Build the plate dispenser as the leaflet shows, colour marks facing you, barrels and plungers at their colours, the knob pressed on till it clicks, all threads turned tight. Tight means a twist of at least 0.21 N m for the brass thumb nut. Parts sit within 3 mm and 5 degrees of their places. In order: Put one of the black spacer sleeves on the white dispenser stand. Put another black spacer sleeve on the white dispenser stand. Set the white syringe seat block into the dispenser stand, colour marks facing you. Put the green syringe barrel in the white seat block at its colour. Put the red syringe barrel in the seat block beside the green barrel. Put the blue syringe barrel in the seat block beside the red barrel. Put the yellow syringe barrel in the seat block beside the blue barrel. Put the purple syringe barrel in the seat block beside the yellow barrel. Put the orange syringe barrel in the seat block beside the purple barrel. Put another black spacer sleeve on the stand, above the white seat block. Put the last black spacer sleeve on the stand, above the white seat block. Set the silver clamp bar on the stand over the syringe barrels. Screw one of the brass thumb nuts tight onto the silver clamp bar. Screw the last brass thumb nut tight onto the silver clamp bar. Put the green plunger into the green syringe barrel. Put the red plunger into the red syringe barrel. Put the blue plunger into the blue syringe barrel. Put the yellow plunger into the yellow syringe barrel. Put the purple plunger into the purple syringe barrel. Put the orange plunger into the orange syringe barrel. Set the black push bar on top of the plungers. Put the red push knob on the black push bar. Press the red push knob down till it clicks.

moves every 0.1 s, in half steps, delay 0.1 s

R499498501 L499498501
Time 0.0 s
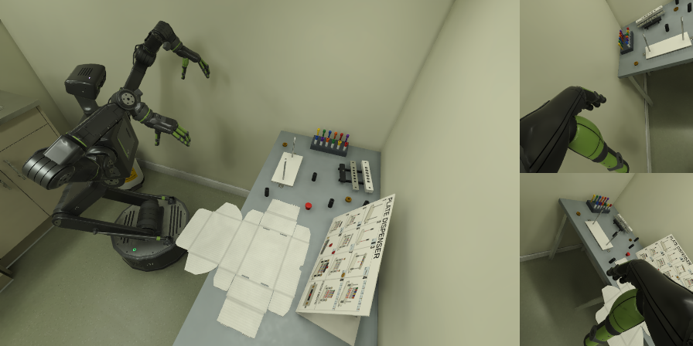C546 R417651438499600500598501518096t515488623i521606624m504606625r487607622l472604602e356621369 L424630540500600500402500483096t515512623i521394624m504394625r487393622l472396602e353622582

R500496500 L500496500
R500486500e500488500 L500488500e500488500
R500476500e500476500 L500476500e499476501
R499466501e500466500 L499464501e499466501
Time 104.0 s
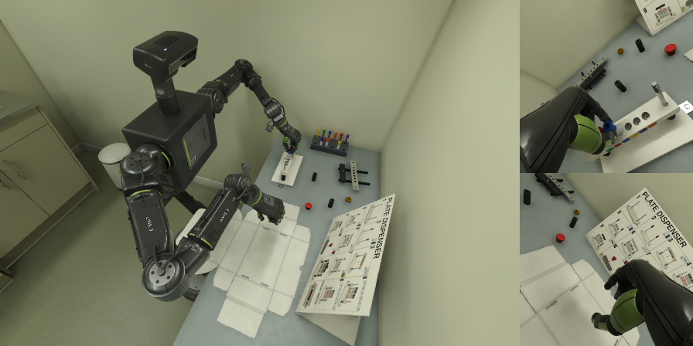C546 R513680370499600500600501502027t515517624i515576625m506543574r490540566l479539559e450639302 L542693475502600498406502535003t515467624i516443626m507455563r490458556l478458551e481627550

Lt500504500i500496500r500501500
L499496499t500509499i499489499m500500502r500501502l500501501
L499492499t501508500m500499504r500501503l501503503
L499478499t500503500m500501505r500501507l501502505
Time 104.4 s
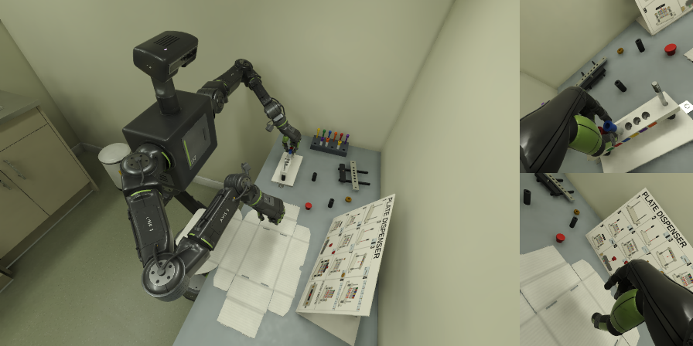C546 R513680370499600500600501502027t515517624i515576625m506543574r490540566l479539559e450639302 L542693475502600498406502535012t514473624i516436625m507455564r490459557l478459551e481627550

L499464499i500498500m500502508l500501503
L510462504500496500500t500498500l500500502
L527468509500492500500m500499504r500500502l500500502
L555482517500488500500m500500502r500500502
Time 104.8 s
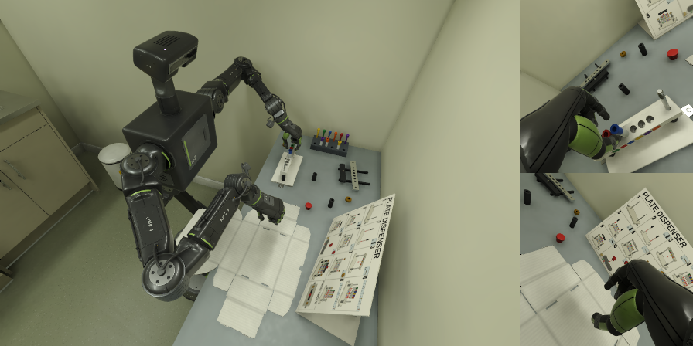C546 R513680370499600500600501502027t515517624i515576625m506543574r490540566l479539559e450639302 L545686476502600498405502532015t515474624i515432625m507457572r490460563l478461556e481626550

L581494524500484500500m500500502r500500502
L596504530500480500500r500500502l501500502
L602510533501478499500
L604512532503480500500e547570454
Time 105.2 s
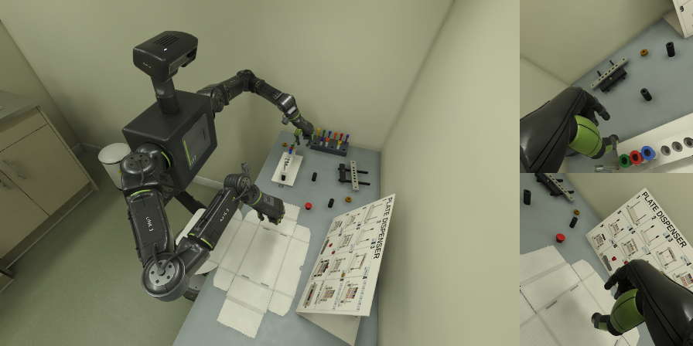C546 R513680370499600500600501502027t515517624i515576625m506543574r490540566l479539559e450639302 L563686482501600498402502520015t515474624i515432625m507457574r490460565l479461558e488646544

L602510530503480500500l500500501
L601510534501478499500
L600514539501478499500
L597516545501478499500
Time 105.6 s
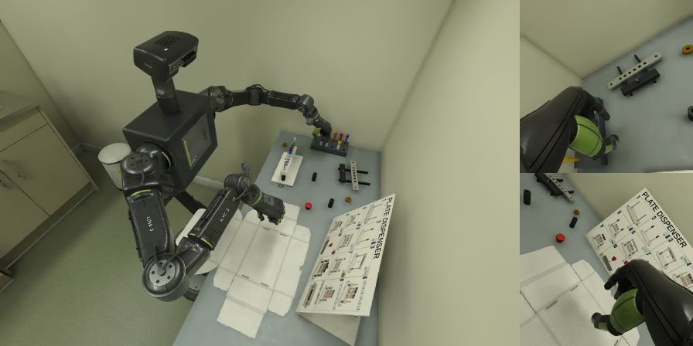C546 R513680370499600500600501502027t515517624i515576625m506543574r490540566l479539559e450639302 L588690490500600498400500503015t515474624i515432625m507457574r490460566l479461559e500656532

L593518549501478499500
L585520552503480497500
L574520553503482497500
L555516544503484497500
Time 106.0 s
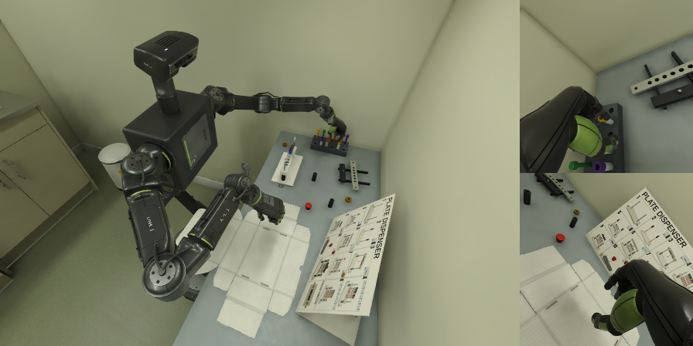C546 R513680370499600500600501502027t515517624i515576625m506543574r490540566l479539559e450639302 L607695501499600498401499488015t515474624i515432625m507457574r490460566l479461559e510657520

L535508529503490497500
L516502515503494497500
L503498506
hold
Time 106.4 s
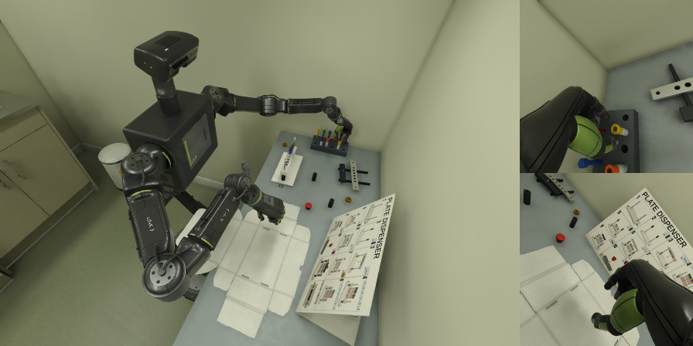C546 R513680370499600500600501502027t515517624i515576625m506543574r490540566l479539559e450639302 L612697505500600499401500483015t515474624i515432625m507457574r490460566l479461559e513656516

hold
L499506501
L501516501
L500526500
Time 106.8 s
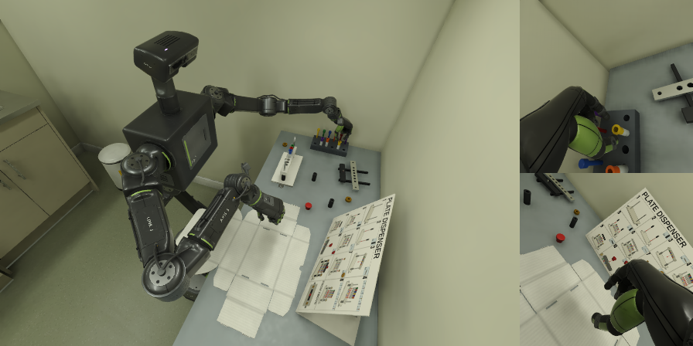C546 R513680370499600500600501502027t515517624i515576625m506543574r490540566l479539559e450639302 L613698506500600500402500483015t515474624i515432625m507457574r490460566l479461559e513657516

L499528499t500495500i500504500
L497520500
L497510500i500504500
Lt500496500i500504500
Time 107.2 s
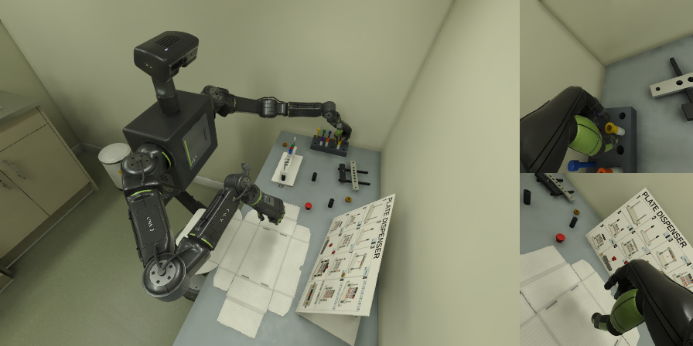C546 R513680370499600500600501502027t515517624i515576625m506543574r490540566l479539559e450639302 L613704506500600500402500483009t515470624i515435625m507457574r490460566l479461559e513659515

Lt500496500i500504500
Lt500496500i500504500
Lt500496500i500505500
Lt500496500i500504500
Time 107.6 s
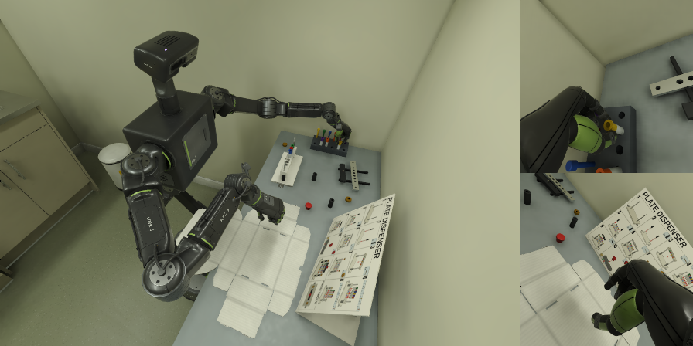C546 R513680370499600500600501502027t515517624i515576625m506543574r490540566l479539559e450639302 L613704506500600500402500483003t515466624i515440626m507457574r490460566l479461559e513659515

L496494499t500499500i500501500
L496480499t501495498i501504498r500500499
L496464499t501492497i502508497m500500497r500500497l501500497
L494452497499502499500
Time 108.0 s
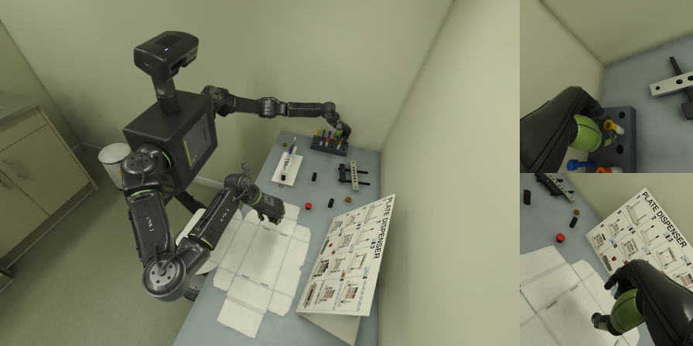C546 R513680370499600500600501502027t515517624i515576625m506543574r490540566l479539559e450639302 L613702506501600500402501483001t515465624i516441625m507457574r490460566l479461559e513658516

L485446492500506500500t500492498i501508498m500500497r500500497
L463448478500512500500m500500497r500500497l501500497
L440452465500518500500t500495499i500505499m500500497
L421458453500522500500t501496499i500504499m500500497r500500497e462492554
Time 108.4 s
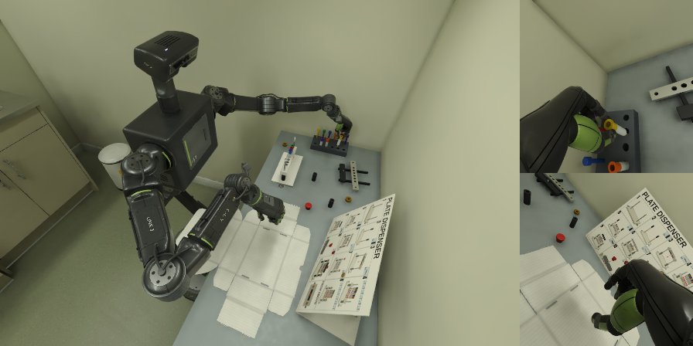C546 R513680370499600500600501502027t515517624i515576625m506543574r490540566l479539559e450639302 L606690501501600500400501491001t514464624i516441625m507456569r490460561l479461555e509656522

L412460448499524501500t502495498i501505498m500500497r500499498l500499499
L408464447499526501500t502494498i501506498
L407464448499526501500t501493498i501506498m500500497r500499498l500499499
L406468452500526503500i501507498l500499498
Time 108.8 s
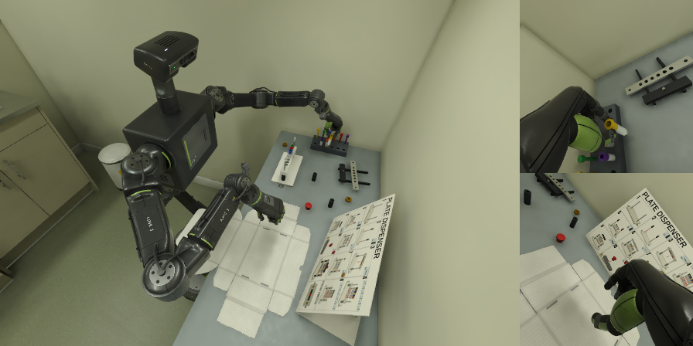C546 R513680370499600500600501502027t515517624i515576625m506543574r490540566l479539559e450639302 L589683492502600500400502508000t515464624i516442625m507456566r490460560l479460554e499653534

L404470454500526503500m500499498r500499498
L400472456499526501500t501493498m500499498
L397472459499526501500r499499498l500499499
L399472460499526501500
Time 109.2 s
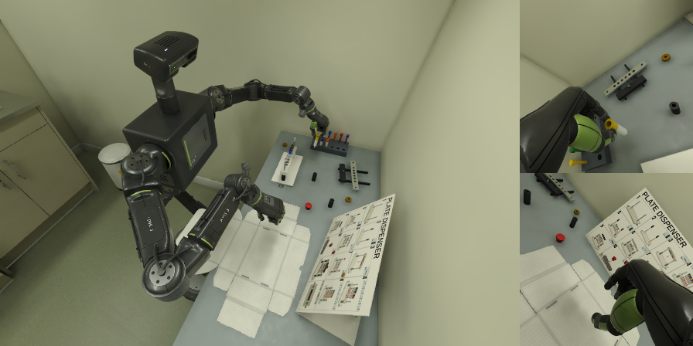C546 R513680370499600500600501502027t515517624i515576625m506543574r490540566l479539559e450639302 L565676481501600500404501529000t515464624i516442625m507455564r490459557l479459552e490644543

L400474458499526501500
L406478461499524501500r500498499
L413486465499522501500
L436502475499516501500
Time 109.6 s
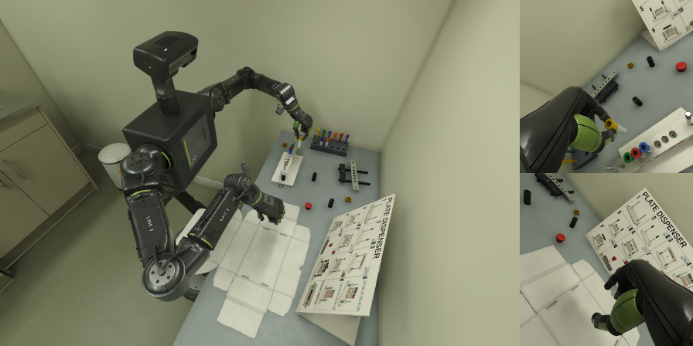C546 R513680370499600500600501502027t515517624i515576625m506543574r490540566l479539559e450639302 L547672473501600500410501544000t515464624i516442625m507455563r490458556l478458551e483629549

L461518484499510501500
L483534492t501494498i501506498
L494544497499502501500t501497499i500503499m500500501r500501501l500500501
L499544499m500501502r500501502l500501502
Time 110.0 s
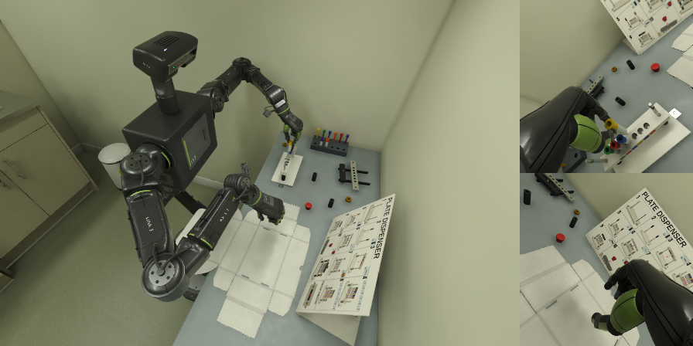C546 R513680369499600500600501502027t515517624i515576625m506543574r490540566l479539559e450639302 L540679470500600499414501550001t515464624i516442625m507455563r490457556l478458551e481625550

L499534499m500501503r500501503
L497518500m499501503r500501503l501501502
hold
hold
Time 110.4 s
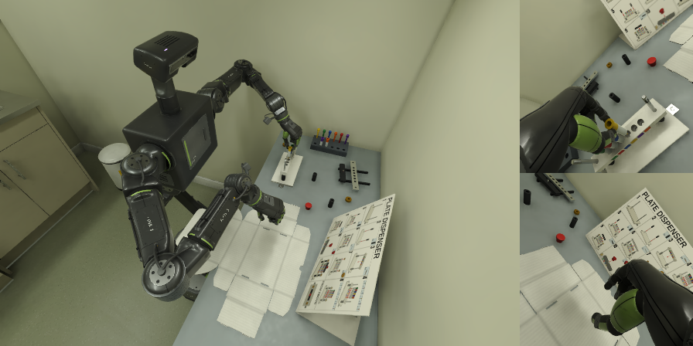C546 R513680370499600500600501502027t515517624i515576625m506543574r490540566l479539559e450639302 L540684470500600499414501550000t516464624i516442625m506456567r490459559l479459554e481626549

hold
L502504504496500496500
L500510508488500495500
L496516507
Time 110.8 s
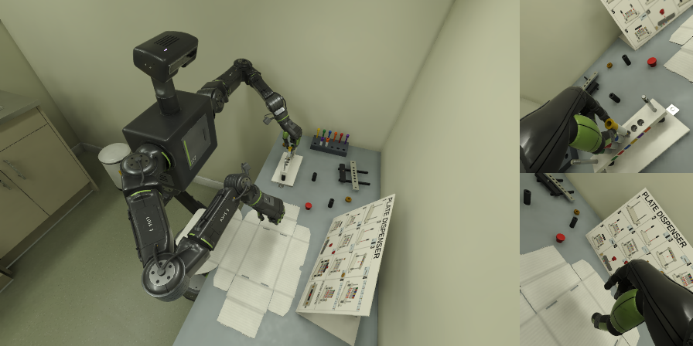C546 R513680370499600500600501502027t515517624i515576625m506543574r490540566l479539559e450639302 L541685471502600495414505550000t516464624i516442625m506456567r490459560l479459554e480620550

L496518502
L499516499499500499500
L499512499
L497510500
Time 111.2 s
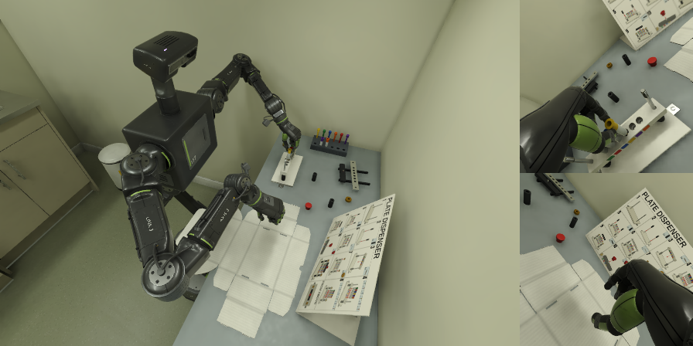C546 R513680370499600500600501502027t515517624i515576625m506543574r490540566l479539559e450639302 L541689471503600493414506550000t516464624i516442625m506456567r490459560l479459554e480621550

L497508500
L499504499
hold
hold
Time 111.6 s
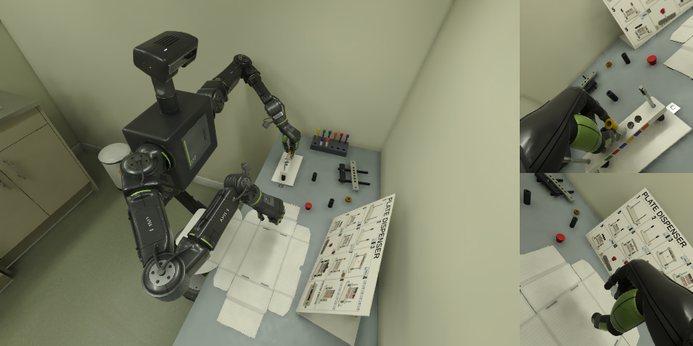C546 R513680370499600500600501502027t515517624i515576625m506543574r490540566l479539559e450639302 L541691471503600493414506550000t516464624i516442625m506456567r490459560l479459554e480622550

hold
L496504499
L496510499
L497510500
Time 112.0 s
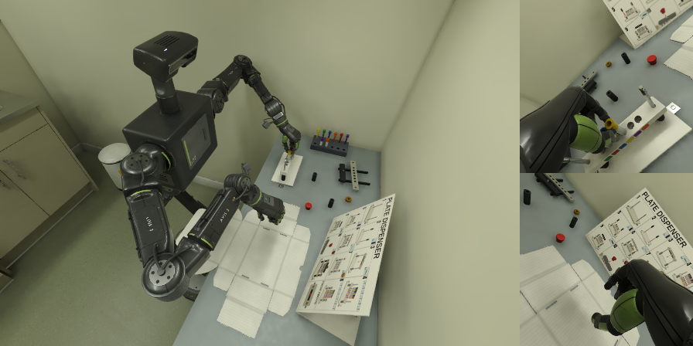C546 R513680370499600500600501502027t515517624i515576625m506543574r490540566l479539559e450639302 L540692471503600493414506550000t516464624i516442625m506456567r490459560l479459554e480623550

L499506501
L499502499
hold
hold
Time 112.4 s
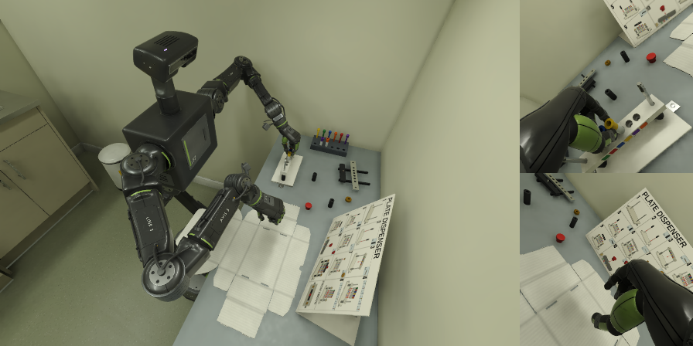C546 R513680370499600500600501502027t515517624i515576625m506543574r490540566l479539559e450639302 L541693471503600493414506550000t516464624i516442625m506456567r490459560l479459554e481624550

hold
Lt500498500i500502500
L497496500t500501500i500501500
Lt500502500i500498500
Lt500504500i500496500
L497496497t500508500i499491500m500500502r500500502l500500501
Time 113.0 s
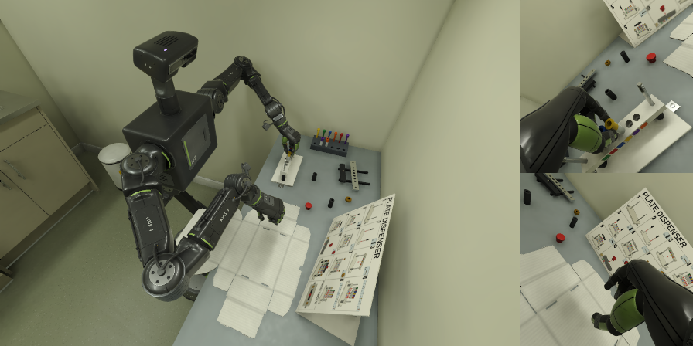C546 R513680370499600500600501502027t515517624i515576625m506543574r490540566l479539559e450639302 L541693471503600493414506550003t516466624i516440625m506456567r490459560l479459554e481623550

L497492497r500501503l500501503
L497480500m500499504r500502503l500501504
L499466501500498500500r500501503l500501504
L506462505500492500500m500500502
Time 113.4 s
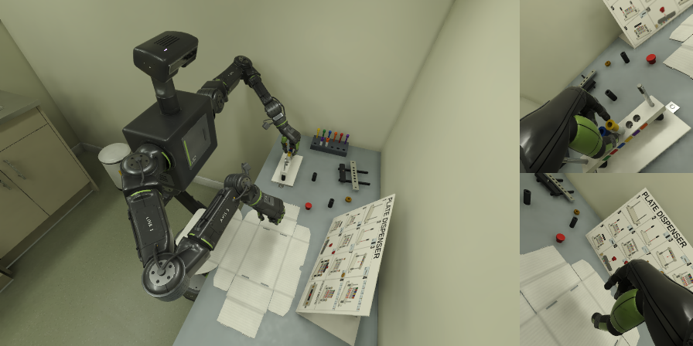C546 R513680370499600500600501502027t515517624i515576625m506543574r490540566l479539559e450639302 L541689471503600493413506550014t515473624i515432626m506456571r490460563l478461558e480621550

L515466513501486501500m500500502r500500502
L531476528503476500500m500500502r500500502
L546490539503468500500m500500502
L552498544500464500500m500500502
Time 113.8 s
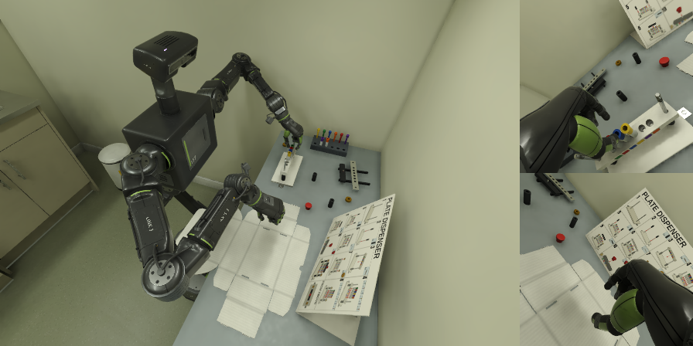C546 R513680369499600500600501502027t515517624i515576625m506543574r490540566l479539559e450639302 L546685476503600495407505537014t515474624i515432626m506456572r490460565l478461559e480621550

L553502545500464500500
L552502544503466500500
L550502543503466500500t500501500m500500501
L552504544501464501500
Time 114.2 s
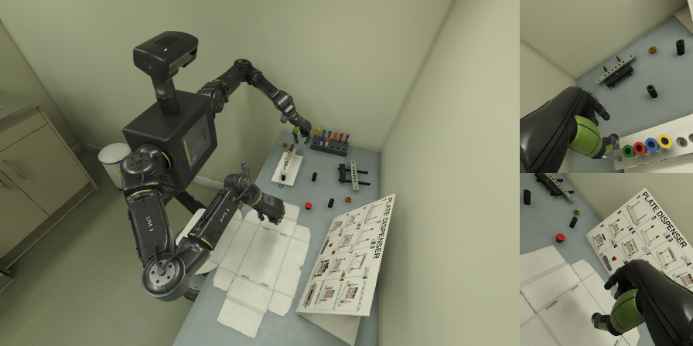C546 R513680370499600500600501502027t515517624i515576625m506543574r490540566l479539559e450639302 L558685486504600496401504511014t515474624i515432626m506456574r490460566l478461559e482631549

L552504544501464501500
L550502543503464500500
L552502544503464500500
L552504544501466501500
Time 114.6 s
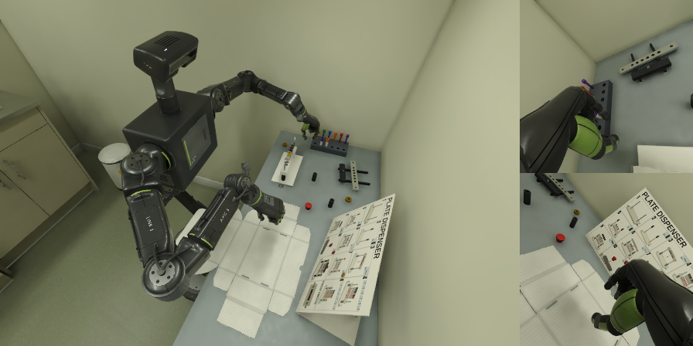C546 R513680370499600500600501502027t515517624i515576625m506543574r490540566l479539559e450639302 L570687496503600498401502483015t515474624i515432626m506457574r490460566l478461559e488644545

L552504544501466501500
L550504543501464501500
L552508541501464501500
L547518540503466500500
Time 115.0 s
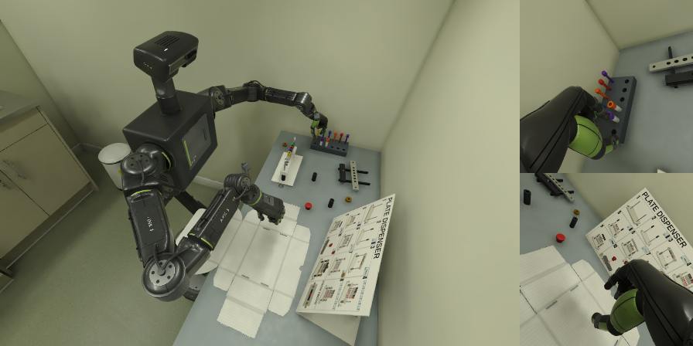C546 R513680370499600500600501502027t515517624i515576625m506543574r490540566l479539559e450639302 L582689507501600498410500457015t515475624i515432626m506457574r490460566l478461559e495653537

L541526535503466500500
L527530524500472500500
L512528511501480499500
L502516504
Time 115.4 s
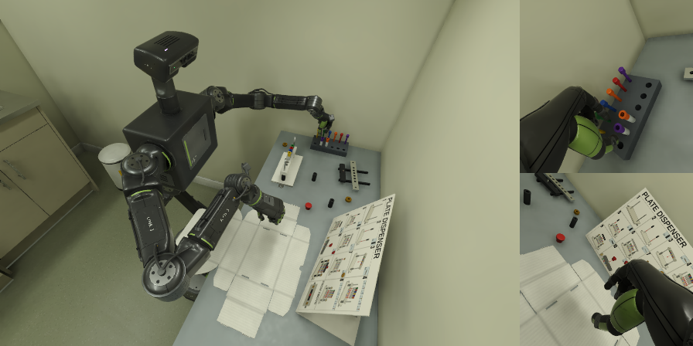C546 R513680370499600500600501502027t515517624i515576625m506543574r490540566l479539559e450639302 L590696514500600499423500437015t515475624i515432626m506457574r490460566l478461559e501658530

hold
L497498500500500500500
L499498499
hold
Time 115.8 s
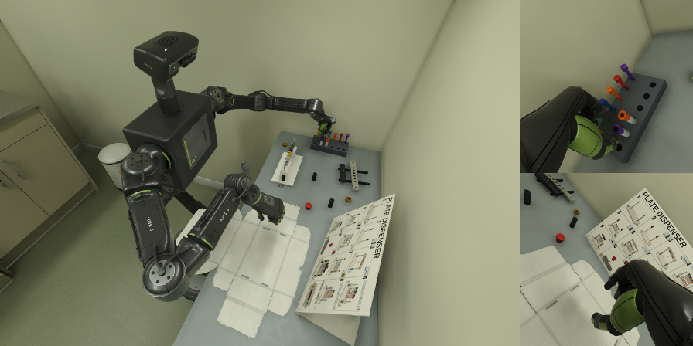C546 R513680370499600500600501502027t515517624i515576625m506543574r490540566l479539559e450639302 L590697514500600499423500436015t515475624i515432626m506457574r490460566l478461559e501658530

hold
hold
L497506500
L496516502
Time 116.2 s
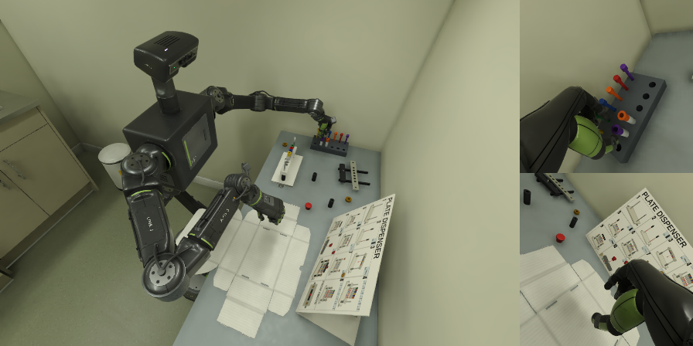C546 R513680370499600500600501502027t515517624i515576625m506543574r490540566l479539559e450639302 L590698514500600499423500436015t515475624i515432626m506457574r490460566l478461559e501659530

L497524500
L497528500t499496500i500506500
L499520499
L497510500t500496500
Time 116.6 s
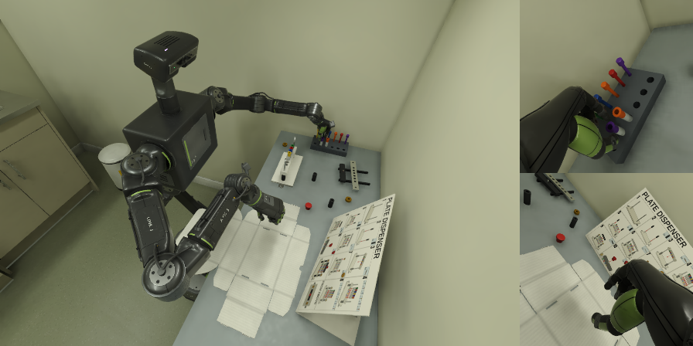C546 R513680370499600500600501502027t515517624i515576625m506543574r490540566l479539559e450639302 L590703514500600499423500436011t515472624i515436626m506456574r490460566l478461559e500661529

L496504499t500496500i501506500
Li501506500
L499496499t500497500i501506500
Lt500497500i500506500
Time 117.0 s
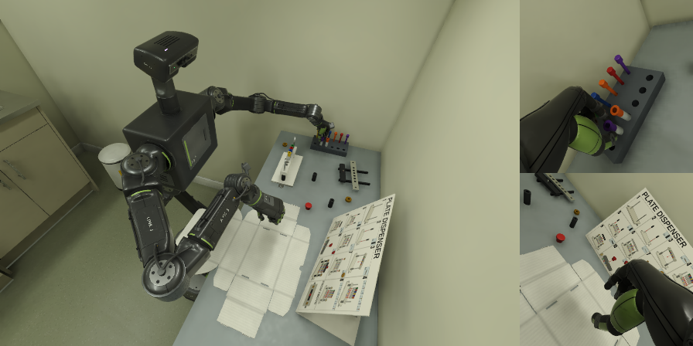C546 R513680370499600500600501502027t515517624i515576625m506543574r490540566l479539559e450639302 L590704514500600499423500436004t515468624i516442626m506456574r490460566l478461559e500661529

Lt500501500i500504500
L497494497t501496499i501505498m500500499
L497480497t501492497i502509496m500500497r500500497l501500497
L496464499t501490497
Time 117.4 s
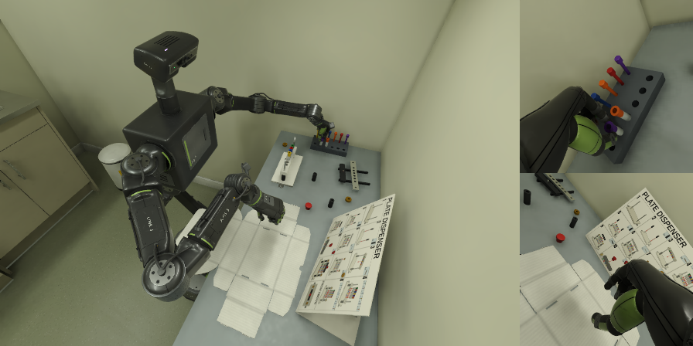C546 R513680370499600500600501502027t515517624i515576625m506543574r490540566l479539559e450639302 L590703514500600499423500436003t515469624i516444625m506456573r490460565l478461559e500660529

L496450496500504500500t501490497m500500497r500500497
L494444486500510500500t501491498m500500497r500500497l501499498
L486446468500522500500m500500497r500500497l501499498
L476450446500532500500m500500497l500500498e495480514
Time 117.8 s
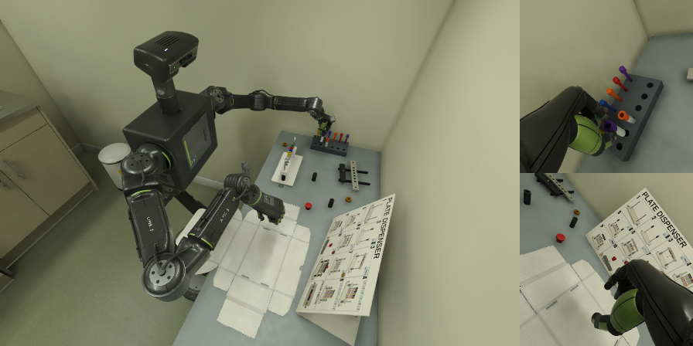C546 R513680370499600500600501502027t515517624i515576625m506543574r490540566l479539559e450639302 L589692510500600499418500443002t515467624i517444625m506456569r490460561l479460555e500657531

L471454436500534500500i501509497m500500497r500500497l500500498e496482513
L467460432500536500500
L460466434500536500500m500500497r500499497l500499498
L454466437500536500500
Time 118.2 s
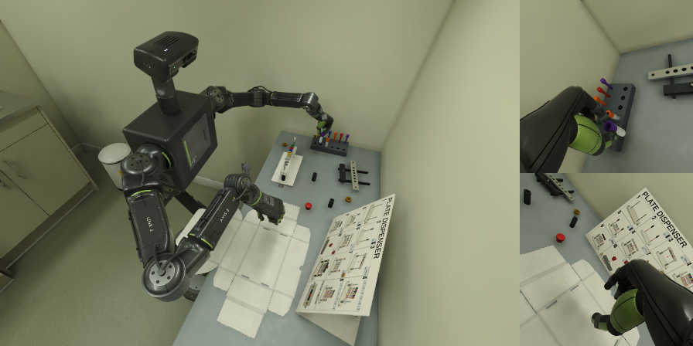C546 R513680370499600500600501502027t515517624i515576625m506543574r490540566l479539559e450639302 L581683494501600500404501471002t515467624i516444625m506456566r491460558l479460553e499654534

L446470443500538500500
L438472447499538501500m500499498r499499499l500499499
L431476451499536501500
L430478455499536501500
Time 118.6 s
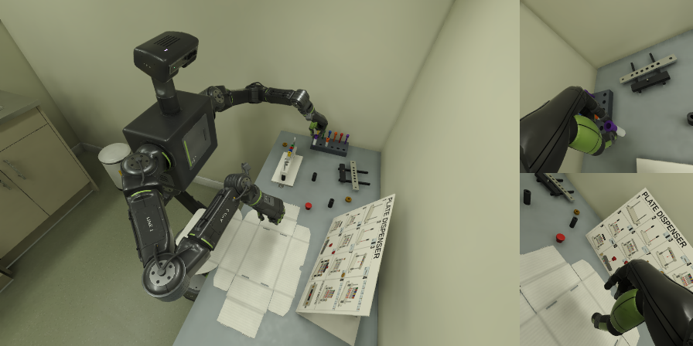C546 R513680370499600500600501502027t515517624i515576625m506543574r490540566l479539559e450639302 L567677483501600500400501499003t515468624i516444625m506455564r490459557l478458551e494650539

L430478458500536500500m500500499r500498499
L428478457500536500500
L428480457499536501500
L428480457499536501500
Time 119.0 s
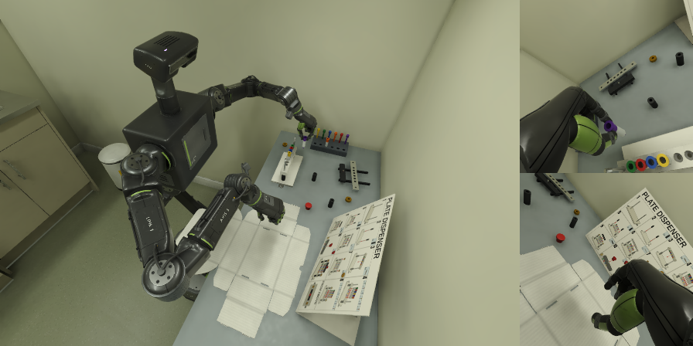C546 R513680370499600500600501502027t515517624i515576625m506543574r490540566l479539559e450639302 L554673475501600500403501523003t515468624i516444625m506455563r490457556l478458551e489643544

L429484460499536501500
L433488461499534501500
L449504470500526500500
L468520482500518500500
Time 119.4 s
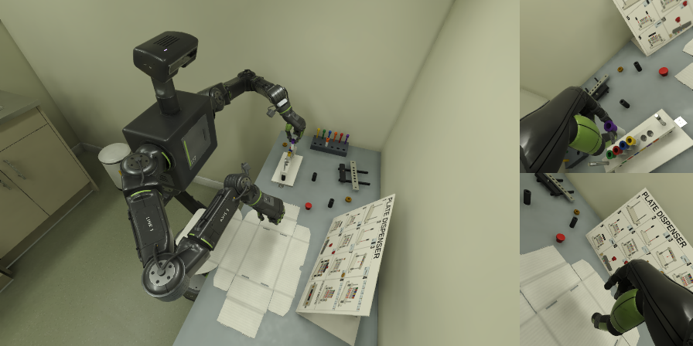C546 R513680370499600500600501502027t515517624i515576625m506543574r490540566l479539559e450639302 L540673466501600500412501547003t515468624i516444625m506455563r490457556l478458551e486638547

L484534491499510501500
L494544497
L497544500500500500500
L497534500
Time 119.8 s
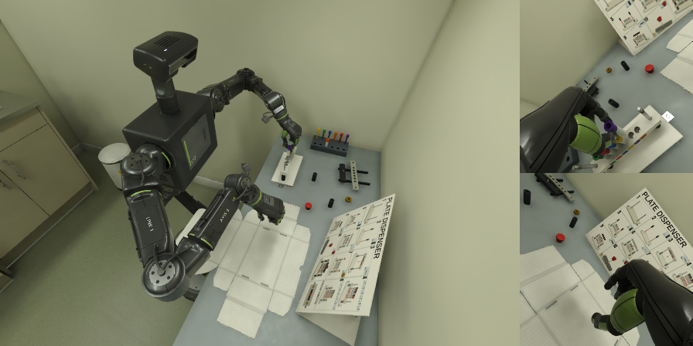C546 R513680370499600500600501502027t515517624i515576625m506543574r490540566l479539559e450639302 L539682465500600499413501550003t515468624i516444625m506455563r490457556l478458551e484637548

L497518500
hold
L499498499
L499498499
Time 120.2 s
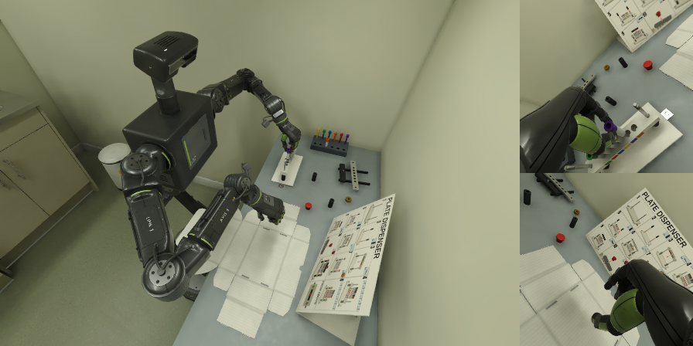C546 R513680370499600500600501502027t515517624i515576625m506543574r490540566l479539559e450639302 L539684465501600499413501550003t515468624i516444625m506455563r490457556l478458551e484637548

hold
L501498501493500505500
L503498503486500506500
L500502503
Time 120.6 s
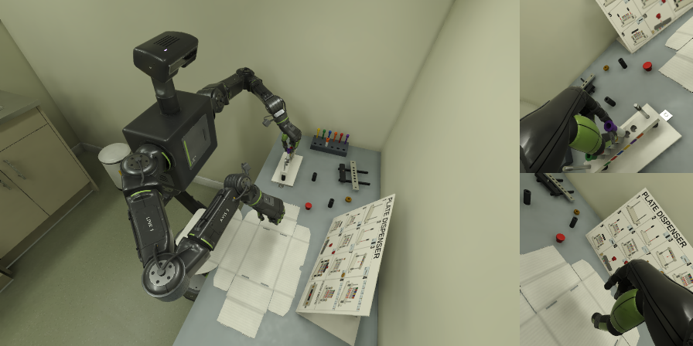C546 R513680370499600500600501502027t515517624i515576625m506543574r490540566l479539559e450639302 L539684466498600494413501550003t515468624i516444625m506455563r490457556l478458551e483633549

L499510501
L499516499
L497520497
L496518499
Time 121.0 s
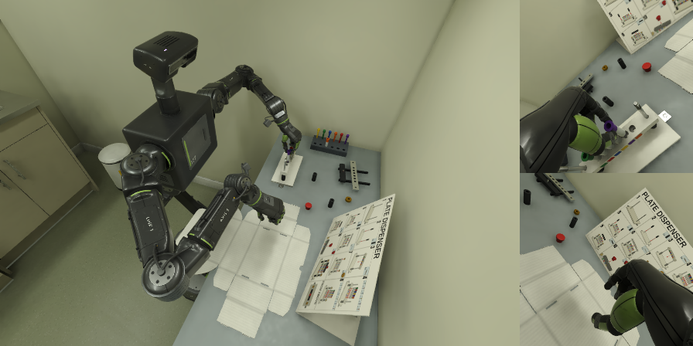C546 R513680370499600500600501502027t515517624i515576625m506543574r490540566l479539559e450639302 L539688466498600493413501550003t515468624i516444625m506455563r490457556l478458551e483634549

L497512500
L497510500500500500500
L497510500
hold
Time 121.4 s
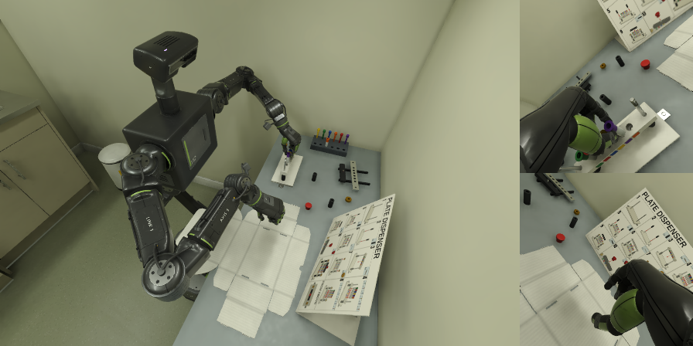C546 R513680370499600500600501502027t515517624i515576625m506543574r490540566l479539559e450639302 L539691466497600493413501550003t515468624i516444625m506455563r490457556l478458551e483635549

hold
hold
L499502499
L499508499
L499510499
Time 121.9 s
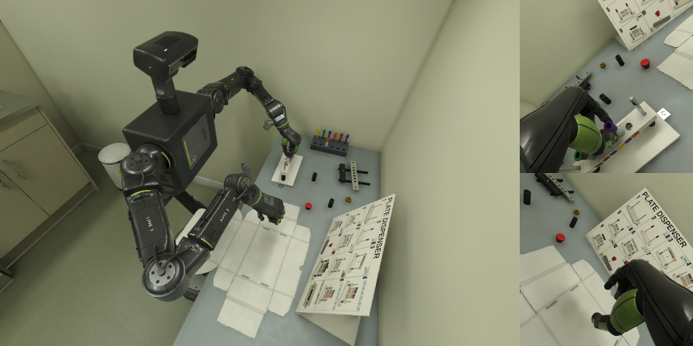C546 R513680370499600500600501502027t515517624i515576625m506543574r490540566l479539559e450639302 L539692466497600493413501550003t515468624i516444625m506455563r490457556l478458551e483636548

L497508500
L497504500
hold
hold
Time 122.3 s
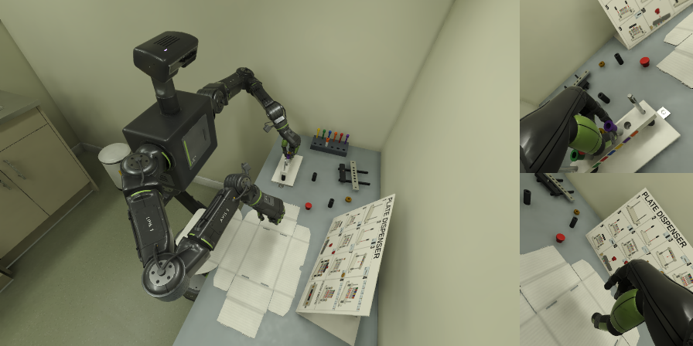C546 R513680370499600500600501502027t515517624i515576625m506543574r490540566l479539559e450639302 L539693466498600493413501550002t515467624i516444625m506455563r490457556l478458551e483636548

Lt501495499i501504499
L499498499t500501500i500501500
L497496500t500502500i500498500
L497496500t500504500i499496500
L497496497t500508500i499489499m500500502r500501502l500501501
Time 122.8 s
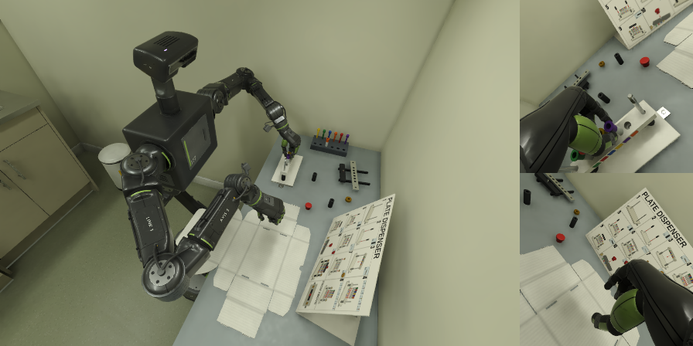C546 R513680370499600500600501502027t515517624i515576625m506543574r490540566l479539559e450639302 L539693466497600493413501550007t515471624i516441626m506455563r490457556l478458551e483636548

L497492497t500508500i499489500m500500504r500503503l500502504
L497478500t500503500i499492500m500501504r500502506l500501503
L499464501t500499500m500501507r500501504l501501506
L509462505500498500500r500500503l501501504
